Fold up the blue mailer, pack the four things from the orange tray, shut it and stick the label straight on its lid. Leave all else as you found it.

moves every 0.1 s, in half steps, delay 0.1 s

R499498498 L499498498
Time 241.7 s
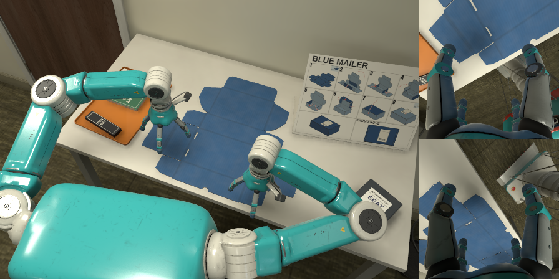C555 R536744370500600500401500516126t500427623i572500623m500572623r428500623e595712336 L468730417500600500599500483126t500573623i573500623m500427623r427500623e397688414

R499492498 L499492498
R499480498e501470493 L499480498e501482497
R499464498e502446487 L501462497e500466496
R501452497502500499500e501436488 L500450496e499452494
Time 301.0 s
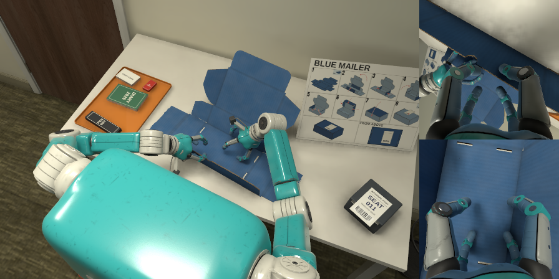C555 R524768432453585523584535541080t500454623i547500623m500548623r458500624e559732348 L495756423564568536441573466043t500530624i526500623m500474623r474500623e391736410

Rm500503502r495500501 L512530557t500493498
Rr493500501 L506534544
Rm500502502r492500500 Lt500496499
Rr491500500 Lt500499500
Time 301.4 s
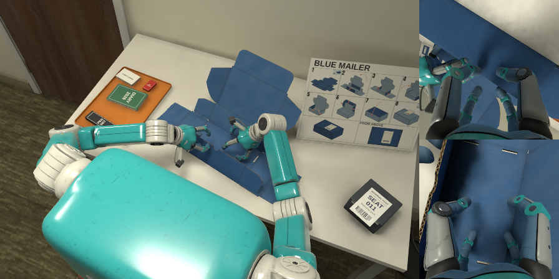C555 R524768432453585523584535541081t500454623i547500623m500548623r459500624e559733348 L497760430563568536441573465037t500524622i527500623m500473623r473500623e392735411

Rr490500500 L500504506
Rm500502502r489500500 Lt500501501
Rm500501502r488500500
Rr487500500 Lt500502501
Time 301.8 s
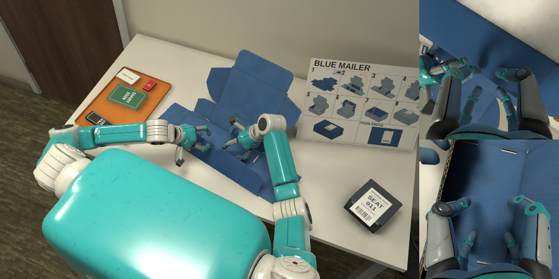C555 R524768432454585524584534541081t500454623i547500623m500548623r459500623e559733348 L497760431563568536441573466036t500523622i527500623m500473623r473500623e392735411

Rr486500500 Lt500503501
Rr485500499
Rr484500499 Lt500504501
Rm500501502r483500499
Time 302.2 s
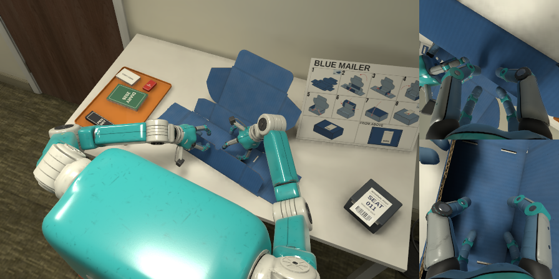C555 R524768432454585524584534541080t500454623i547500623m500547623r458500623e559733348 L497760431564568536441573466037t500524622i527500623m500473623r473500623e392735411

Rr483500499 Lt500505502
Rr482500499
Lt500505502
R498528492r481500500 L501504502
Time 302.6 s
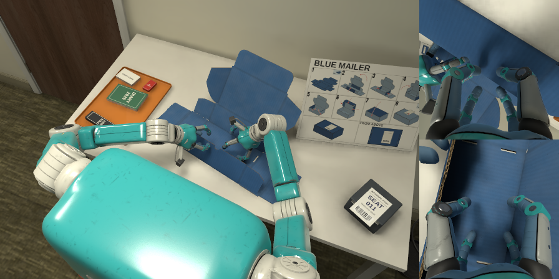C555 R524768432454585524585534541080t500454623i547500623m500547623r456500622e559733348 L497760431564568536441573466039t500525623i527500623m500473623r473500623e392735411

Lt500505501
Rr480500499
hold
Rr479500499 Lt500504501
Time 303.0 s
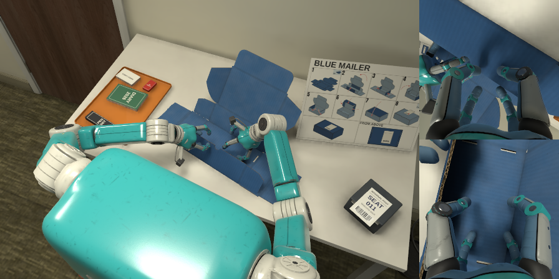C555 R525768432454585524584535541079t500454623i547500623m500547623r456500622e559733348 L497760431563568537441573466040t500527623i527500623m500473623r473500623e392735411

Rr478500499
hold
Rr477500499 Lt500503501
hold
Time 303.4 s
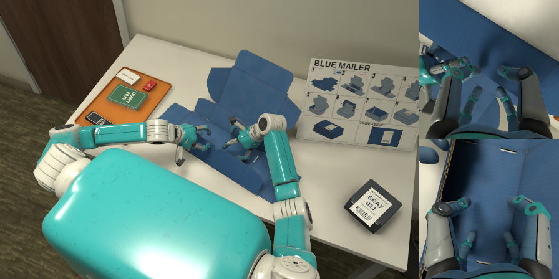C555 R525768432453585524584535541079t500454623i547500623m500547623r456500622e559733348 L497760431563568537441573466041t500528623i527500623m500473623r473500623e392735411

Rr476500499
Lt500502501
Rr475500499
Rr474500498 L491496486
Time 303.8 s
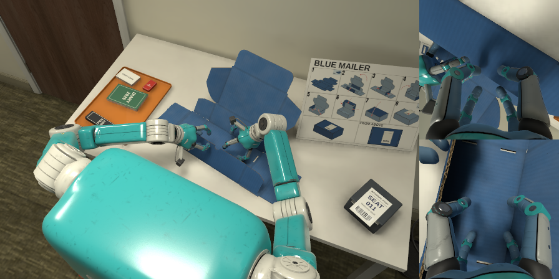C555 R525768432453585524584535541079t500454623i547500623m500546623r456500623e559733348 L497760431563568537441573466041t500527623i527500623m500473623r473500623e392735411

L474480460
Rm500503502r473500498 L454478448
L436492458t500499500e435486475
Rr472500497 L423508470t500498499
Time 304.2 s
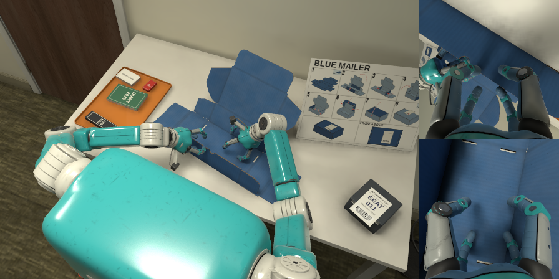C555 R525768432453585524584535541079t500454623i547500623m500546623r456500623e559733348 L490757423563568537441573466042t500529624i527500623m500473623r473500623e383734407

Rm500503501 L419518478
Rr471500497 L436516483
L468506493
Rr470500496 L494500500
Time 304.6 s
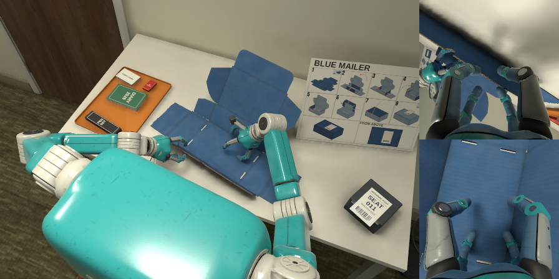C555 R525768432453585523584535541079t500454623i547500623m500546624r456500623e559733348 L475759418563568537441573466040t500527623i527500623m500473623r473500623e369728400

hold
Rr469500496
Rm500504501
Rr468500495 L501500502
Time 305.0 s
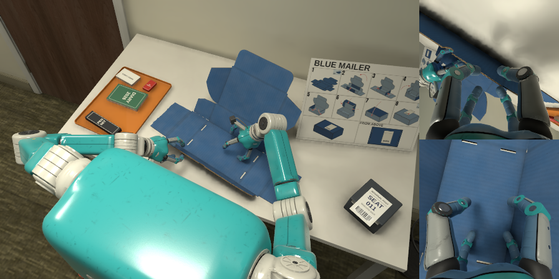C555 R525768432453585523584535541079t500454623i547500623m500546623r456500623e559733348 L475759418563568536441573466040t500527623i527500623m500473623r473500623e369728400

L501502504
hold
Rr467500495
hold
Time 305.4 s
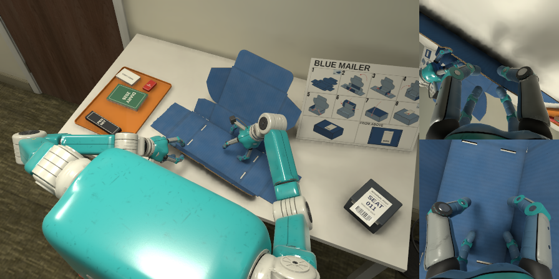C555 R525768432453585523584535541079t500454623i547500623m500546623r456500623e559733348 L475760418563568537441573466040t500527623i527500623m500473623r473500623e369729400

Rm500504500
Rr466500494 L501494504t500504500i504500500m500495500r495500501
L500472515492506509500t500505500i505500500r493500501
L499452523487510517500t500504500i504500500r494500500
Rm500504501r465500494 L501458516485496511500r498500500
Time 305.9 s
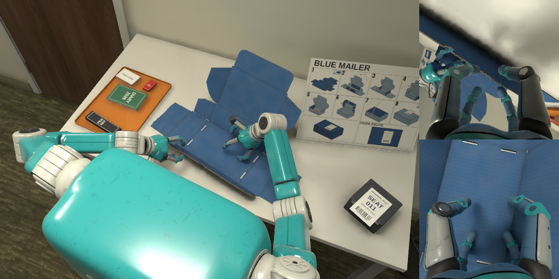C555 R525768432453585523584536541079t500454623i547500623m500547623r456500623e559732349 L475756420561572532437569465048t500531623i530500623m500470623r469500624e371722408

L506480500484478501500
L510492491484468495500
L510496491486466494500
Rr465500493 L510500491487468494500e534554481
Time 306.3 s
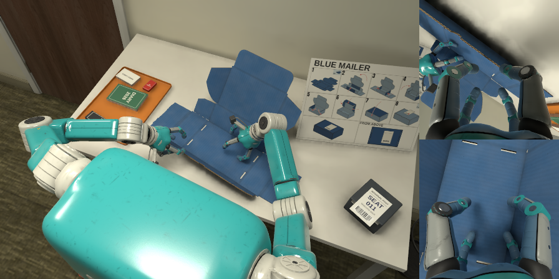C555 R525768432453585523584536541079t500454623i547500623m500547623r455500623e559732349 L476752420556576533444564447050t500532623i531500623m500469623r468500623e377727408

L510500491487470494500e549600436
L510498491487470494500e576640385
Rr465500493 L508500491489470493500e600636361
L506502492488468495500e605602370
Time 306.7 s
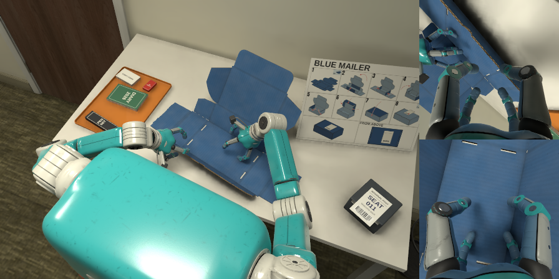C555 R524768432453585523584536541080t500454623i547500623m500547623r454500622e559732349 L478752418552577538461560431050t500532623i532500623m500469623r468500623e392752388

Rr466500494 L507502489488466495500e592560401
Rm500504501 L509500489487466494500e566532439
Rr467500494 L509500489487466494500e551518463
L510500491487464494500e545510471
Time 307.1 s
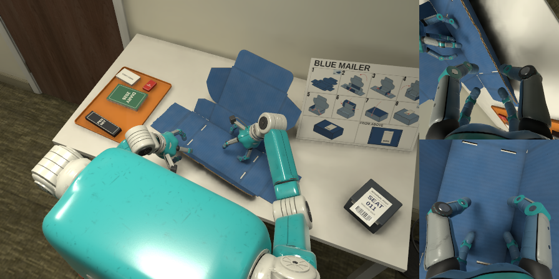C555 R524768432453585523584536541080t500454623i547500623m500547623r453500622e559732349 L479753415545579543485554417050t500532623i532500623m500469623r468500623e408761373

L511500490487464494500e542508474
Rr468500494 L511500488485466492500
Rr468500495 L509502489485466492500
L510510493487468494500
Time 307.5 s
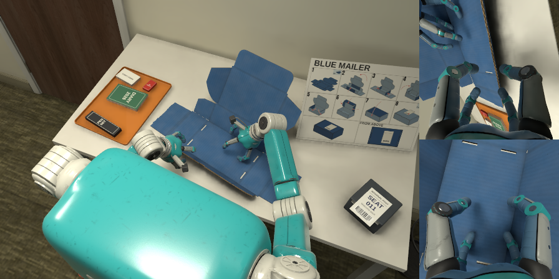C555 R524768432453585523584536541080t500454623i547500623m500547623r453500622e559732349 L481753413538581545508546411050t500532623i532500623m500469623r468500623e417762367

Rr469500495 L513526500492476496500
L513540508495486497500
Rm500504502r469500496 L516544518
Rr470500496 L519544525
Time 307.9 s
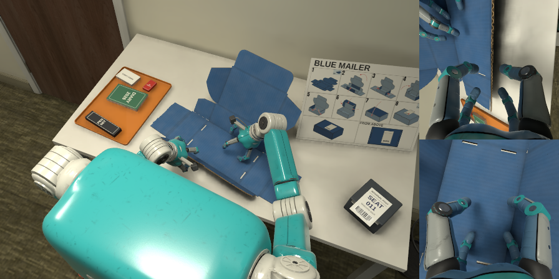C555 R524768432453585523584536541080t500454623i547500623m500547623r453500622e559732349 L483760414533582546523541411050t500532623i532500623m500469623r468500623e418763362

L519544527
L517538522
Rr471500496 L510520511
hold
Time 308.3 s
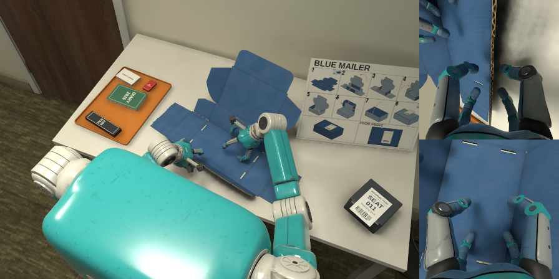C555 R524768432453585523584536541080t500454623i547500623m500547624r453500622e559732348 L487769418534582546523541411050t500532623i532500623m500469623r468500623e417763362

hold
hold
hold
Rr472500496 Lt500495500i495500500m500506500r506500500
Rm500504500r472500497 L501500502
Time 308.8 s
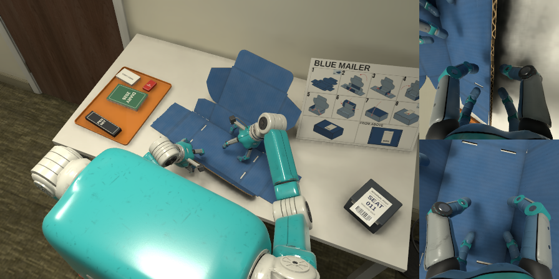C555 R524768432453585523584535541080t500454623i547500623m500547624r453500622e559732348 L487769418534582546523541411048t500531623i531500623m500469623r469500623e417763362

Lt500495500i495500500r506500500
Rr473500497 Lt500495500i494500500m500506500r506500500
Lt500495500i495500500m500506500r506500500
Lt500495500i494500500m500506500r506500500
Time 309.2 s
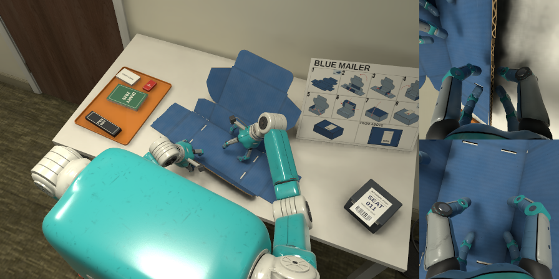C555 R524768432453585522584536541080t500454623i547500623m500547623r453500622e559732349 L487769419534582546523541411033t500523623i524500623m500477624r477500624e417763362

Lt500495500i494500500m500506500r506500500
Lt500495500i494500500m500506500r506500500
Rm500504501r474500498 Lt500495500i494500500m500506500r506500500
Lt500495500i494500500m500506500r506500500
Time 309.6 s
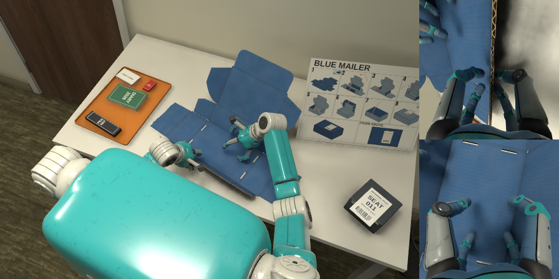C555 R524768432453585522584536541080t500454623i547500623m500547623r453500622e559732349 L487769419534582546523541411022t500518623i518500624m500483624r483500624e417763362

Lt500495500i494500500m500506500r506500500
Lt500495500i494500499m500506499r506500499
Lt500495500i494500499m500506499r507500499
Rr474500498 Lt500495500i494500499m500506499r507500499
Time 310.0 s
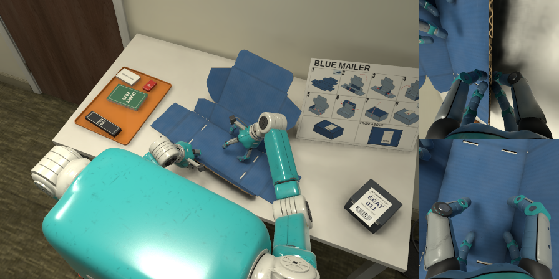C555 R524768432453585522584536541080t500454623i547500623m500547623r453500623e559732349 L487769419534582546523541411010t500512623i512500623m500489623r489500624e417763362

Lt500495500i495500500m500505500r502500500
Lt500499500i497500500m500500499r500500499
Lt500490494i486500492m500515491r517500490
Lt500479484i471500476m500530475r532500474
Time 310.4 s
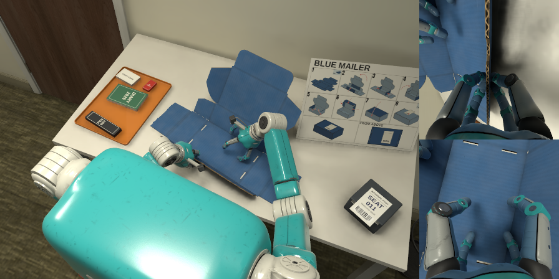C555 R524768432453585522584536541080t500454623i547500623m500547623r454500623e559732349 L487769419534582546523541411005t500510623i509500623m500491623r490500623e417763362

Lt500471475i462500460m500539460r540500459
Lr538500460
Lt500474478i464500463m500537462
Lr538500461
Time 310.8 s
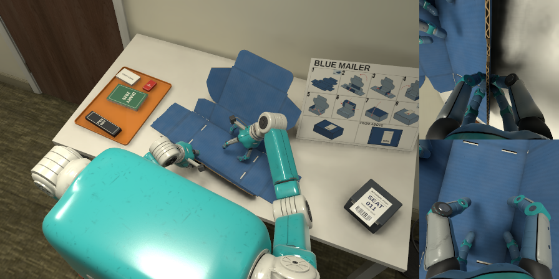C555 R524768432453585522584536541080t500454623i547500623m500547623r454500623e559732349 L487769419533582546523541411001t500507621i507500622m500493622r492500622e417763362

R498526492
R498514492m500503500
R498502492r474500497
R499490492 L500496500
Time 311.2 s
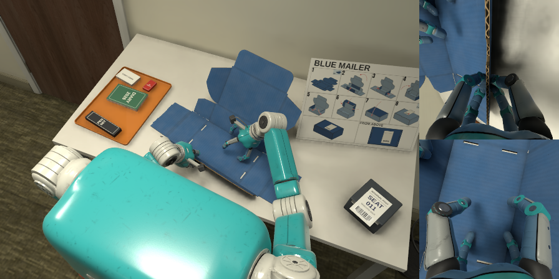C555 R524767432452585521584537541082t500454623i547500623m500549623r449500624e559732349 L487769419533582546523540411001t500507621i507500622m500493622r492500622e417763362

R501486496501502502500m500499500r479500496
R499490498m500498500r490500497
Rm500497500r510500501
Rr521500502
